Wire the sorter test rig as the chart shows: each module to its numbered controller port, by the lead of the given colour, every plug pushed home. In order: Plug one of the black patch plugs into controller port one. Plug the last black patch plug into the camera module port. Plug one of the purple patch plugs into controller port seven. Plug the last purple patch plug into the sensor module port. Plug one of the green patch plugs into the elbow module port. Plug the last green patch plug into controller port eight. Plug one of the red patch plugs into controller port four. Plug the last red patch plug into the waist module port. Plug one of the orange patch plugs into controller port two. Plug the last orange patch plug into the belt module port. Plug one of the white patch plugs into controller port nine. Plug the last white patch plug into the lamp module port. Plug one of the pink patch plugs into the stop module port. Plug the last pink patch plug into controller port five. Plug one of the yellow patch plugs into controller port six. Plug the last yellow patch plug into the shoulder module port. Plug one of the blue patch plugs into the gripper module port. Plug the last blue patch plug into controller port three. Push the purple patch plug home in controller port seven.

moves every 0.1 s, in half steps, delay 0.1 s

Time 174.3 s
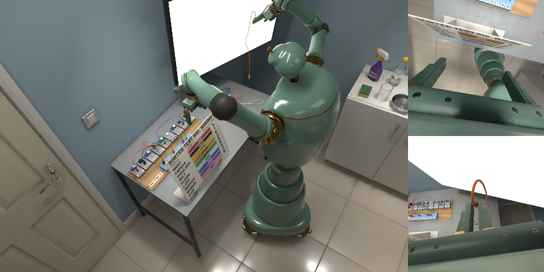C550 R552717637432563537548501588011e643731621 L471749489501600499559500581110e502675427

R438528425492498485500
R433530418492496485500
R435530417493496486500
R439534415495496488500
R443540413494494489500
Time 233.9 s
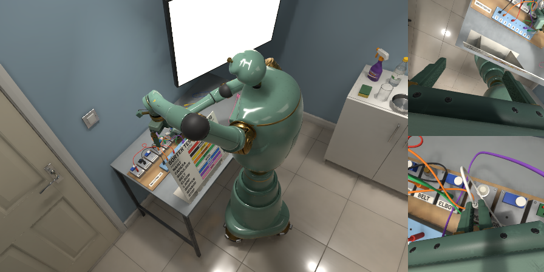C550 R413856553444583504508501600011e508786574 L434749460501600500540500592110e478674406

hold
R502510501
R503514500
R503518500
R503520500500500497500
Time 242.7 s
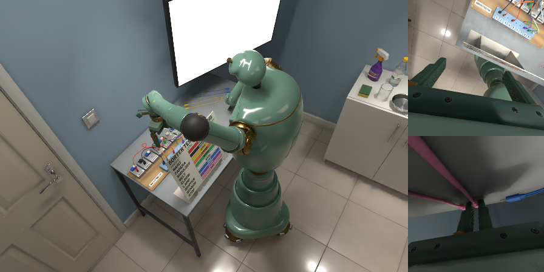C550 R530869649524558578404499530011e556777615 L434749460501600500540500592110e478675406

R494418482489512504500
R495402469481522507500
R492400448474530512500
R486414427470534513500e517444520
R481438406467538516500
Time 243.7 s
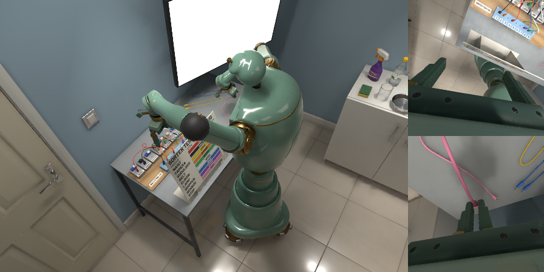C550 R519837611529592527435499576011e565757624 L434749460501600499540500592110e478674406

R402478436474548539500
R391480458477546541500
R382480471480546544500
R378478479486546546500
R374476483491546547500
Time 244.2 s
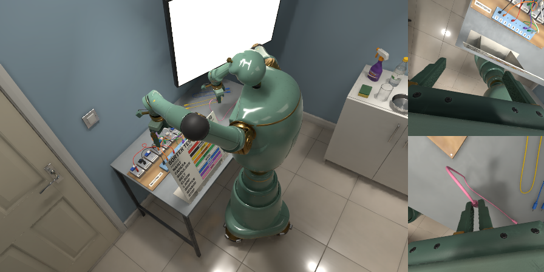C550 R492832597499600500473500596011e559759623 L434749460501600499540500592110e478674406

R373476485493546547500
R373474485498544546500
R376476487502542544500
R377486489504540541500
R384506490507536538500
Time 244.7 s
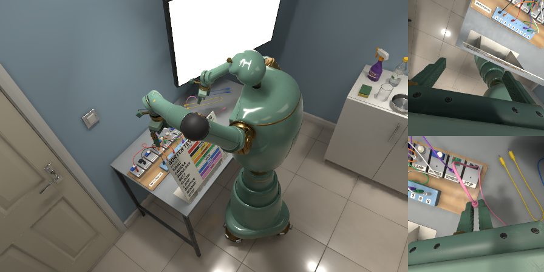C550 R459826593461592505513500599010e548765620 L434749460501600499540500592110e478674406

R410544494508530531500e450550460
R444578497506522524500
R474588499505512515500
R493584499
R500568500
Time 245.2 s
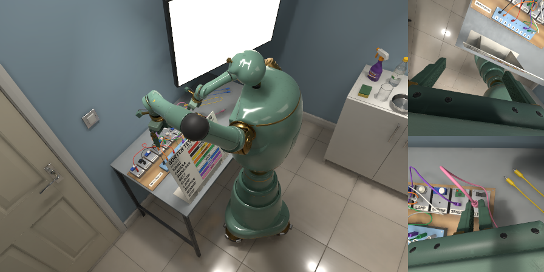C550 R442842592446582519533500595010e537778610 L434749460501600499540500592110e478675406

R501552498
R503528500
hold
hold
R500500500
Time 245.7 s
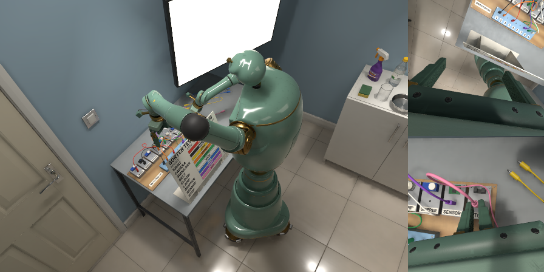C550 R442851592446582519533500595010e537783606 L434749460501600500540500592110e478675406

hold
hold
hold
hold
hold
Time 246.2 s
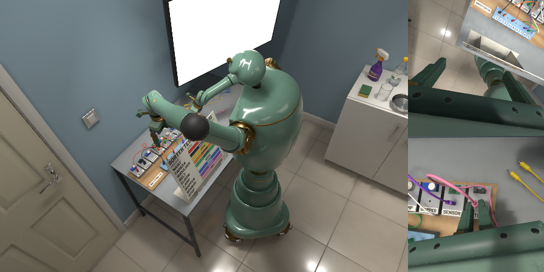C550 R442851592446582519533500595010e536783606 L434749460501600500540500592110e478675406

hold
R500506500497500500500
R499514502496500499500
R499518502
R500514500
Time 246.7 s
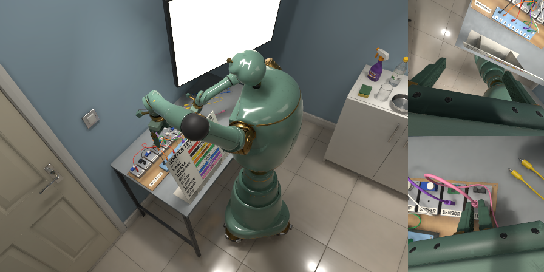C550 R441853592446583517533501595010e536783605 L434749460501600500540500592110e478675406

R503514500
R503512500
R500512500
R500510500
R500508500
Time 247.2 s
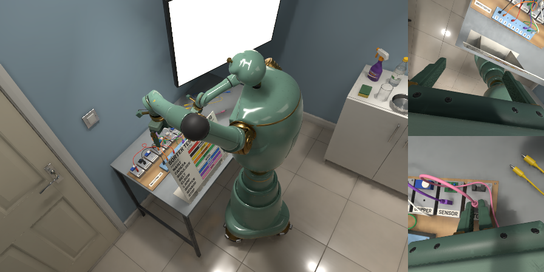C550 R442856592446583517533501595010e536784604 L434749460501600500540500592110e478675406

hold
hold
hold
R498506499
R498512499
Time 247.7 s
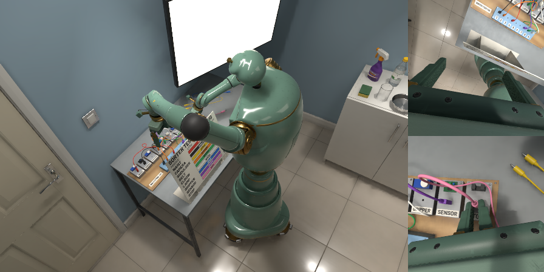C550 R442857592446583517533501595010e536785604 L434749460501600500540500592110e478675406

R498516499
R500520500
hold
hold
R500506500
R500500500498500499518
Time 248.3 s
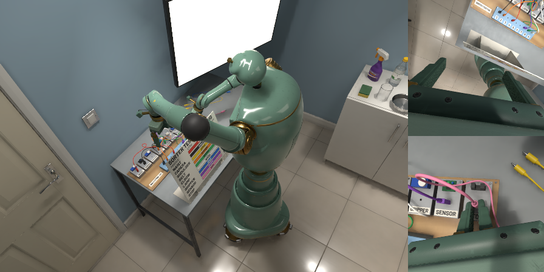C550 R442859592445582518533501595010e536786603 L434749460501600500540500592110e478675406

hold
hold
hold
R501496498
R504490498
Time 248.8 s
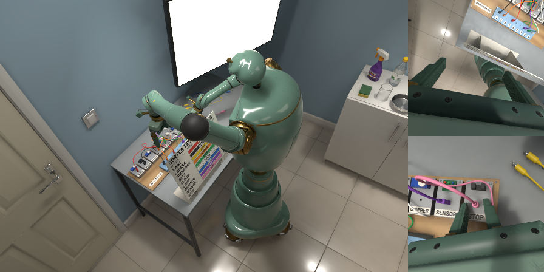C550 R441859592446582517533502595028e535786603 L434749460501600500540500592110e478675406

R511482496e507488514
R521468494
R526450491500500500538
R533424489
R535404488500498494500
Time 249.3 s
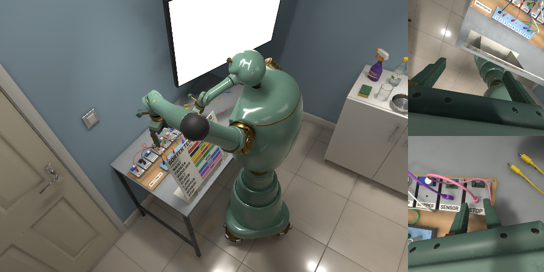C550 R445852591446582517533502594040e539783607 L434749460501600500540500592110e478675406

R535398490493488475500
R538410493487476454500
R553442503486470443500
R568474514489468440500
R574506522492468440500
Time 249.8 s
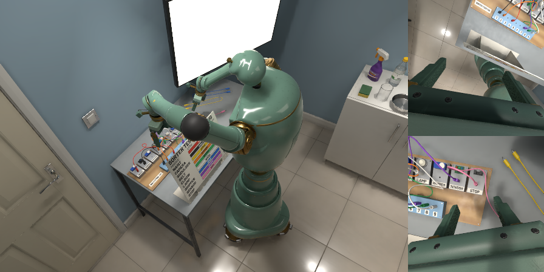C550 R456830589468595506519500598066e540769616 L434749460501600500540500592110e478675406

R573524526494468439500
R569534528497468439500
R566536528503468439500
R566536531507468440500
R566536534510468440500
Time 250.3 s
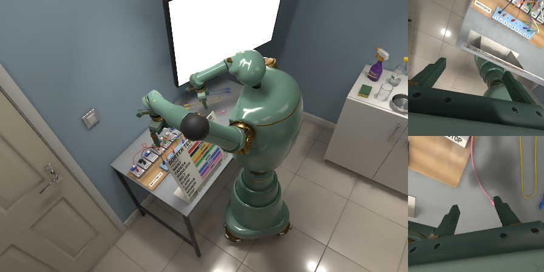C550 R475836597521598502490500599066e532765614 L434749460501600499540500592110e478675406

R565540535514468441500
R562546535517470443500
R556550533516474451500
R546552527516478461500
R534550516510486477500
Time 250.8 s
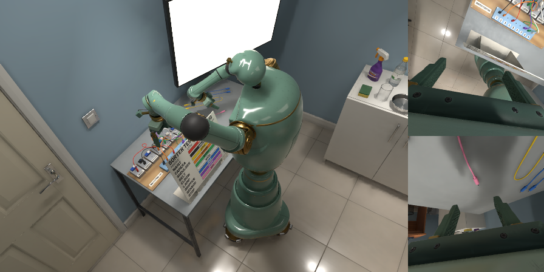C550 R490846605560577522466500594066e520771604 L434749460501600499540500592110e478675406

R522544508505492491500
R512526505
hold
hold
hold
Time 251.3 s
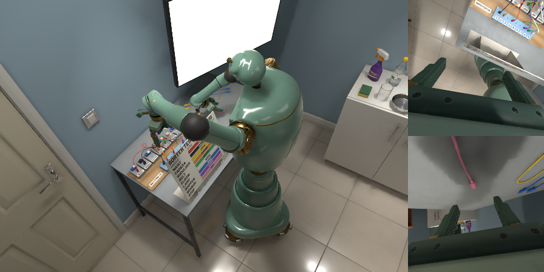C550 R496856608568566532457500590066e518778597 L434749460501600499540500592110e478675406

hold
R507516504500500500460
R516532506502498501460
R520542507502496501475
R519542509502496501500
R513536506
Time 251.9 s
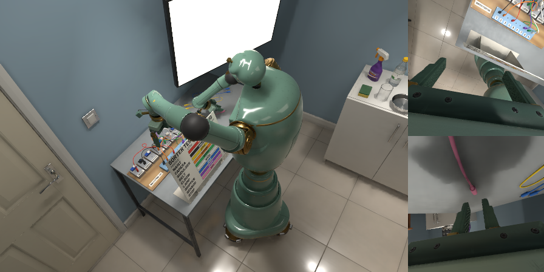C550 R499862610568566533456500590024e519781596 L434749460501600500540500592110e478675406

R506528502
R502520501
R502514501
R501508498
R500506497499500502476
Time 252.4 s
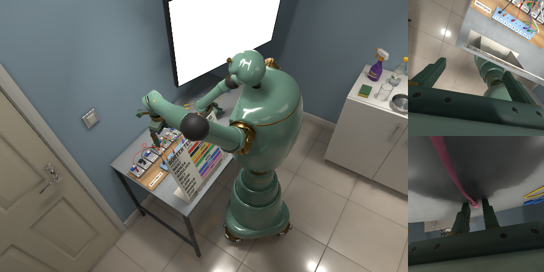C550 R501869611567565534455499589024e519785591 L434749460501600500540500592110e478674406

hold
hold
hold
hold
hold
R497478497
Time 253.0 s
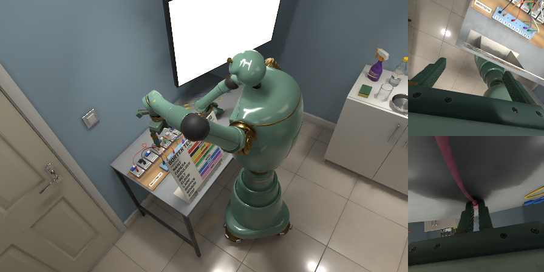C550 R501869610567565534455499589011e518785590 L434749460501600500540500592110e478675406

R490450494499500504500
R484424494493502518500
R482410487484504531500
R482398484477504541500
R482392484475506547500
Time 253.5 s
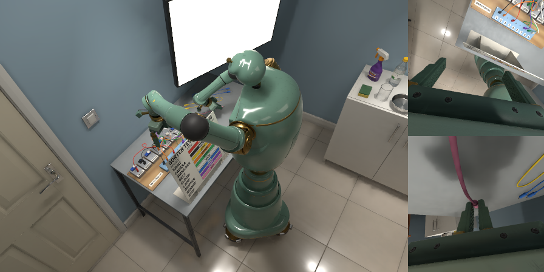C550 R497855608558576530456499590010e526775606 L434749460501600500540500592110e478675406

R486386485475508550500
R490384484476508548500
R491384479479506543500
R487386473483506538500
R470402452487508531500
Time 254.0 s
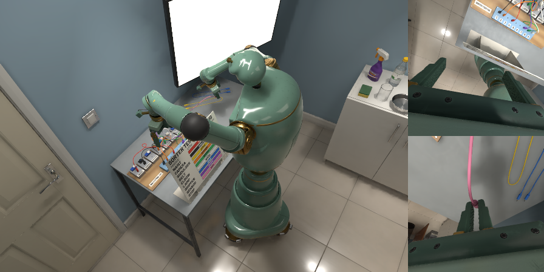C550 R494829605524596511460499592010e550757623 L434749460501600500540500592110e478675406

R447424433489508525500
R429450420491506516500
R422472413495506509500
R419484411498508506500
R419486411499508504500
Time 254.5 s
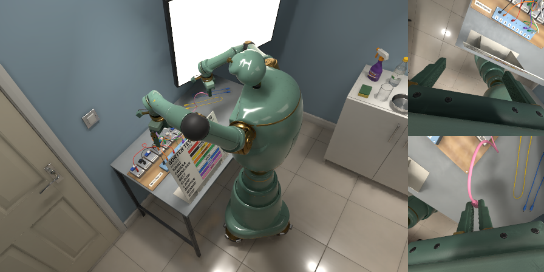C550 R479808587501600500467500594010e542753622 L434749460501600499540500592110e478675406

R420492412500508503500
R420502412499508504500
R419514414496506507500
R418522415497506513500
R416530417496508520500
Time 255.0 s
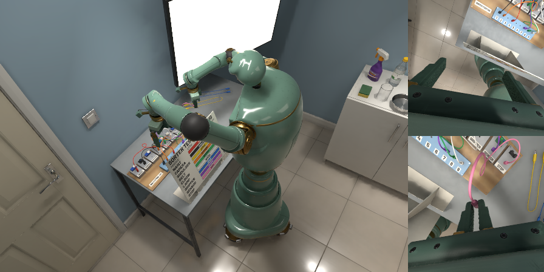C550 R460807565499600500473500596010e516754608 L434749460501600499540500592110e478674407

R418536418493508526500
R416538417492506533500
R413538417491506540500
R418546421492506546500
R425558427492504549500
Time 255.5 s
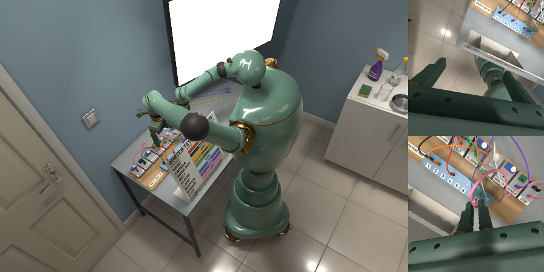C550 R437816542479598495479500598011e504765591 L434749460501600499540500592110e478674406

R448578444493504547500
R473596461493504542500
R495598475495502530500
R507590485
R511574494
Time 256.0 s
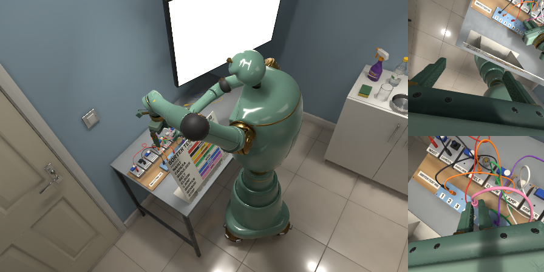C550 R423838526443581490484501599011e508783580 L434749460501600499540500592110e478675406

R510558498
R508536499
hold
hold
R502500501
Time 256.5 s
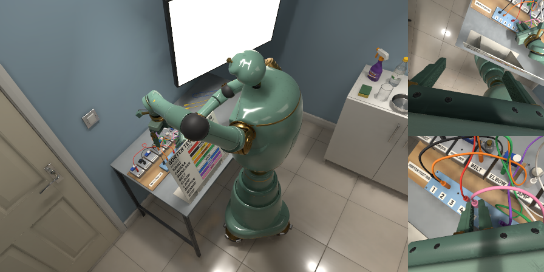C550 R425851525441580490484500599011e511788576 L434749460501600500540500592110e478675406

hold
R502502501
R502508501
R502514501
R501514498
R500514500
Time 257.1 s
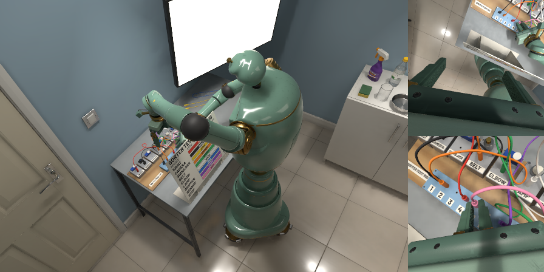C550 R425852525441580490484500599011e511789575 L434749460501600500540500592110e478675406

R500514500
R503512500
R503510500e498496499
R500510500
R500508500
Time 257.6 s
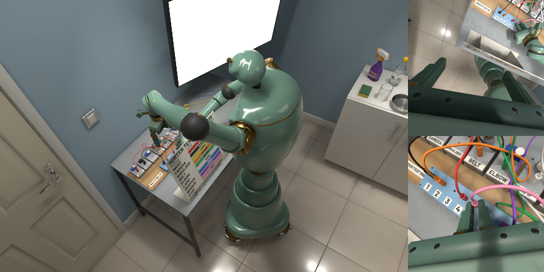C550 R425856525441580490484500599011e511790574 L434749460501600500540500592110e478674406

hold
hold
R500508500
R500514500
R500520500
R500522500
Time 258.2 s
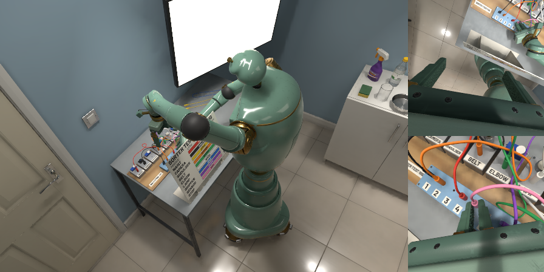C550 R425857525441580490484500599011e511789573 L434749460501600500540500592110e478674406

R502522501
hold
hold
R500506500
R500498500500500497515
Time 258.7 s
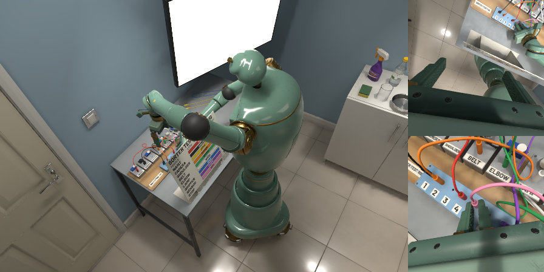C550 R425858525440579490484500599011e512790573 L434749460501600500540500592110e478674406

hold
hold
hold
R503496500
R504494501
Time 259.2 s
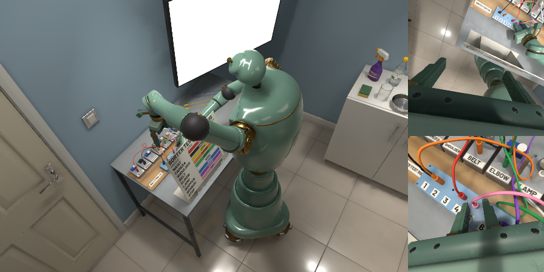C550 R425858525441580490484500599026e512790573 L434749460501600500540500592110e478674406

R507490501
R511484502
R516478503
R520466504
R520450504
